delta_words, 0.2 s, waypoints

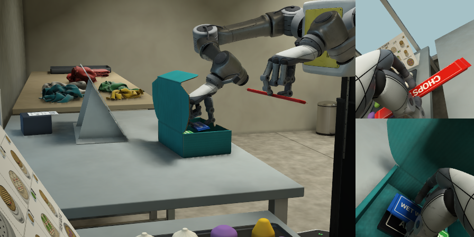R 73 315 1604, 0 100 1, -94 1 -35, 23, tips 15 23 123, 17 77 124, 7 48 68, -11 46 60. L 248 161 1210, -24 97 -9, 82 26 51, 8, tips 17 -34 122, 18 -68 123, 7 -48 68, -11 -47 60. Base. Camera 1182, 0 18 98, 100 0 0

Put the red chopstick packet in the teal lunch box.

R left 5 down 25 near 2 tipaway 0 close 15t498512497i502486495m500500500r500499500 L right 0 close 8t501489497i501510496m500500500r500501500 B500500500
